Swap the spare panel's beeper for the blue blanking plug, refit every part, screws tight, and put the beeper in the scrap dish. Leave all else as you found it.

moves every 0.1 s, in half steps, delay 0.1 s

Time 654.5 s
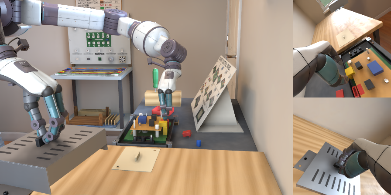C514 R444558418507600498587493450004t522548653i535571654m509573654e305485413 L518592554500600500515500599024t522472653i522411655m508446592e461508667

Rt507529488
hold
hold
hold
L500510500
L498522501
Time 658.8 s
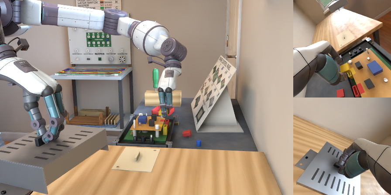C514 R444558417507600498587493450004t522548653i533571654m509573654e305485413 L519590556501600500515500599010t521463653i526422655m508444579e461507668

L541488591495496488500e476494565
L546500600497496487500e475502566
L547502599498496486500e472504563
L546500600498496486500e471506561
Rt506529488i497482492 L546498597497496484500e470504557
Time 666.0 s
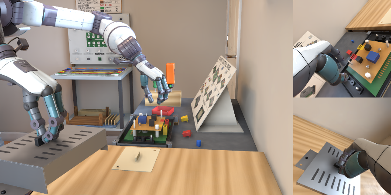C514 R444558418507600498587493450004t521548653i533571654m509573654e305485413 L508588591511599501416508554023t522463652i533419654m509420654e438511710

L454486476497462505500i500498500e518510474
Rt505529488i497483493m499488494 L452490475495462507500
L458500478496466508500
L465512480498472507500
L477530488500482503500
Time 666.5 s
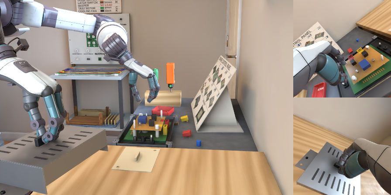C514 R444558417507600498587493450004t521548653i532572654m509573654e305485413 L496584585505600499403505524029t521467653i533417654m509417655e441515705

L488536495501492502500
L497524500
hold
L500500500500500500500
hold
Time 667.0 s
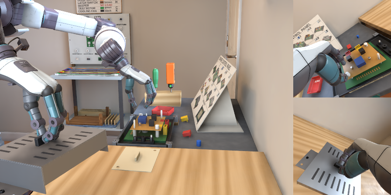C514 R444558418507600498587493450004t521548653i532572654m509572654e305485413 L493590583503600500401503515029t521467653i533417654m509417655e443519701

L500502500
L500512503
L500524503e497504503
L498536504e496510501
L500542503e494516500
L498542501e494520500
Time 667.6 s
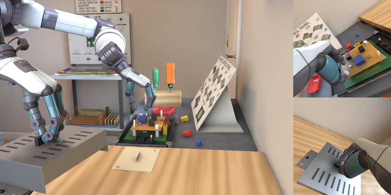C514 R444557417507600498587493450004t521548653i532572654m509573654e305485413 L493594584504600500401504515030t521467653i533417654m509417655e442520701

L500530500e497514500
L500516500
hold
hold
hold
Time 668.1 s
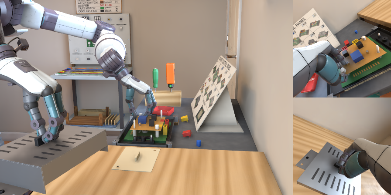C514 R444558418507600498587493450004t521548653i532572654m509572654e305485413 L493601584504600500401504515029t521467653i533417654m509417655e442523701

L498502501498502501500t500497500i500501501m500502500
Lt500494500i500504500m500505500
hold
L500502500500500500500t500495500i500506500m500505500
L500502500t500496500i500505500m500505500
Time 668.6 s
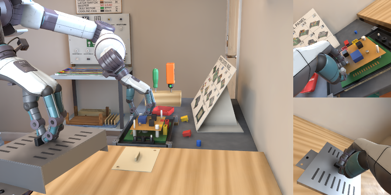C514 R444558417507600498587493450004t521548653i532572654m509572654e305485413 L492601584503600499401504516021t521462653i534420654m509422655e441523701

Lt500496500i500505500m500505500
Lt500495500i500506500m500505500
Lt500501500i500506500m500505500
Li500506500m500505500
Li500507499m500505499
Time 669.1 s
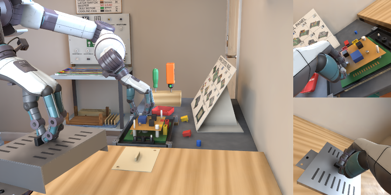C514 R444558418507600498587493450004t521548653i532572654m509572654e305485413 L492601584504600499401504516011t521459654i534427655m509429655e441523701

Li500507500m500505500
Rt504529488i498483493 Lt500498500m500502500
Lt501490497i499504498m500503498
Lt502482495i498507496m500506496
L497504500t502477492i497510495m499509495
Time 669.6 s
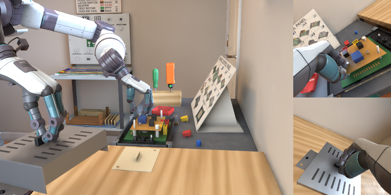C514 R444558417507600498587493450004t521548653i533572654m509573654e305485413 L493601584504600499401504516006t521459653i534431655m509434654e441523701

L498500501i497511495m499508496
L500496500t503479493i497512495m499508496
L500494500
L500492500
L500490500
L500488500
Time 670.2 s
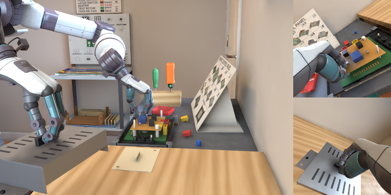C514 R444558417507600498587493450004t521548653i533572654m509573654e305485413 L492601584503600499401503516003t521456653i534431654m508435653e441523701

hold
hold
hold
hold
hold
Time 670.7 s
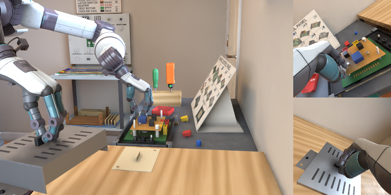C514 R444558417507600498587493450004t521548653i533572654m509573654e305485413 L492599584503600499401504516003t521456653i534431654m508435653e441523701

L498484501
L501470504t502483494i498511496m500506497
L504458520t502484495i498510496
L507460542t502485496i498510497m500505498e483468538
L512472573t502486496i498509497e464464559
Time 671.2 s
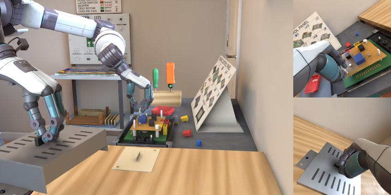C514 R444558417507600498587493450004t521548653i533572654m509573654e305485413 L493594585504600499401504516003t521456653i534431654m509435653e441521703

L515490598e447470574
L517500609t502486496e435474578
L515506608e434478574
L517522598t502487496m499505498e441484560
L516548584e451498544
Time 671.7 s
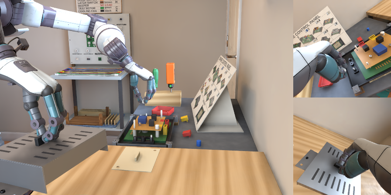C514 R444557418507600498587493450004t521548653i533572654m509573654e305485413 L497591609504600499401504516004t521457653i534431655m509434654e428513720

L510576555e470516520
L506592529e488530502
L501590507e501536492
L500568500e504530489
L502540499499498498500e502518493
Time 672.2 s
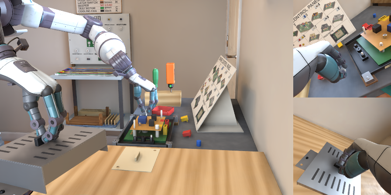C514 R444558418507600498587493450004t521548653i533572654m509573654e305485413 L499609621503600499401503516003t521457653i534432655m508434654e422517725

L499522498
L498510501i498508497m500504498
L498506501
hold
hold
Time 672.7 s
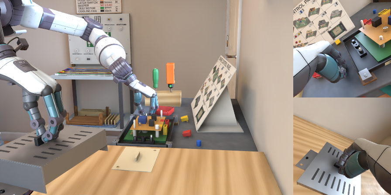C514 R444558417507600498587493450004t521548653i533572654m509573654e305485413 L499615621504600499401504515003t521456653i535431655m508434654e422520724

Lt501494499i499504499m500503499
Lt500501500i500501500m500501500
Li500499500m500499500
Lt500501500
Lt500501500i499499499m500499499
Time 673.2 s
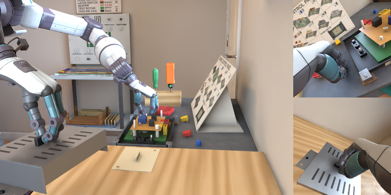C514 R444558417507600498587493450004t521548653i533572654m509573654e305485413 L499615621504600498401504515006t521457653i535430655m509433655e422520724

Lt500502500m500499499
Lt500506500i500495499m500495499
Lt500512500i500490499m500487500
Lt500517500i500486499m500482500
Lt500518501i499487499m500483500
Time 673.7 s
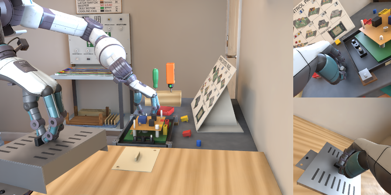C514 R444558417507600498587493450004t521548653i533572654m509573654e305485413 L499615621504600498401504515017t521461652i535422654m509424653e422520724

Lt500515501i499494500m500492500
L497504500t500511502i499501501m500501501
Li500504501m500505501
Lt500506502
Lt500504501i500502500
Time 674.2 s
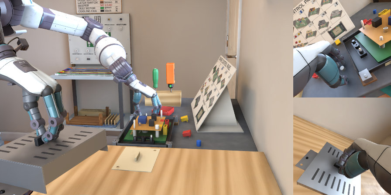C514 R444558417507600498587493450004t521548653i533572654m509573654e305485413 L499614621504600498401504515038t521474653i534416655m509416654e422520724

Lt500503501
Lt500502501
Lt500501501
Lt501501500
Lt501500500
hold
Lt501499500
hold
Lt501498500
hold
Lt501497500
hold
Lt501497500
Lt501496500
hold
Lt501496500
L501506502t501495500
L501498502
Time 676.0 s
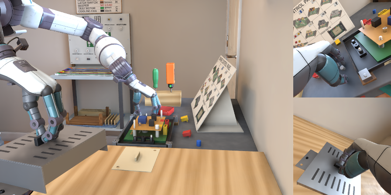C514 R444558417507600498587493450004t521548653i533572654m509573654e305485413 L499614621503600499401503515034t521471654i534417654m509417654e422520724

L501482502
L500456500
L499428498t499500499
L499408490e502460509
L503394476t499500500e513458500
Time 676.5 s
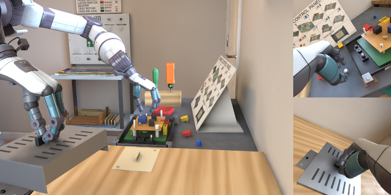C514 R444558418507600498587493450004t521548653i533572654m509573654e305485413 L499604621504600498401504515029t522467653i534417654m509417654e421517725

L507402449e531468481
L509420421501502502500e553484458
L515446401e571498435
L518470388e579508417
L518490382e579514407
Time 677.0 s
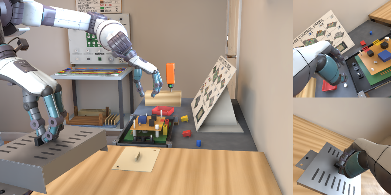C514 R444558418507600498587493450004t521548653i533572654m509573654e305485413 L501584604504600499401504516029t521467653i534417654m509417654e430511719

L516498379e575518400
L517498381e570518396
L515500382e563518394
L515500382e557516391
L516500379e552514388
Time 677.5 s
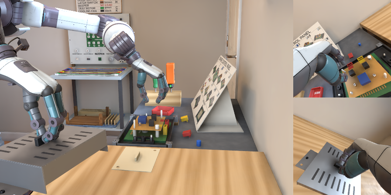C514 R444558418507600498587493450004t521548653i533572654m509573654e305485413 L505583573503600499401503516029t521467653i534417654m509417654e449515693

L515506385502500499500e543514390
L514518396e532518399
L511528423e519522424
L505540459e506526458
L502534487e500520487
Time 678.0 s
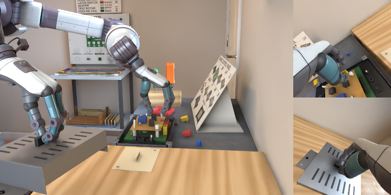C514 R444558417507600498587493450004t521548653i533572654m509573654e305485413 L509587547503600500401503516029t521467653i534417654m509417654e459519667

hold
hold
hold
hold
hold
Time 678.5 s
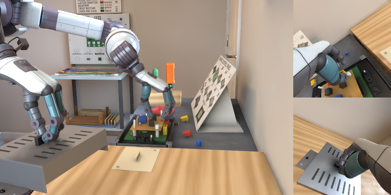C514 R444557418507600498587493450004t521548653i533572654m509573654e305485413 L509590547503600500401503516029t521467653i534417654m509417654e459521665

hold
hold
L498512501
L497524500
L496538498
L499544498
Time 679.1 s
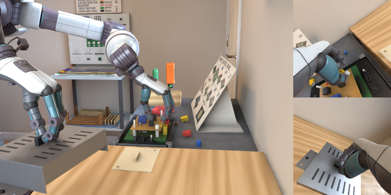C514 R444558418507600498587493450004t521548653i533572654m509573654e305485413 L509594547503600500401503516029t521467653i534417654m509417654e458522665

L500542500e495518497
L498532501e497510497
L500512500499500498500
hold
L500508500t501501500
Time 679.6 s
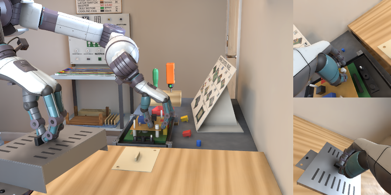C514 R444558418507600498587493450004t521548653i533572654m509573654e305485413 L508600547504600499401504516029t521466653i534417654m509417654e458526664

hold
Lt501498500i500501500m500502500
Lt501495500i500505500m500505500
hold
Lt501495500i500505500m500505500
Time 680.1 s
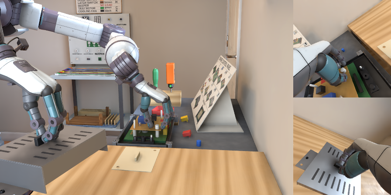C514 R444558418507600498587493450004t521548653i533572654m509573654e305485413 L508600547503600499401503516025t520465653i534420655m509420654e458526664

Lt501495500i500505500m500505500
Lt501495500i500505500m501505500
Lt501494500i500505500m501505500
Lt501494500i500505500m500505500
Lt501494500i500505500m500505500
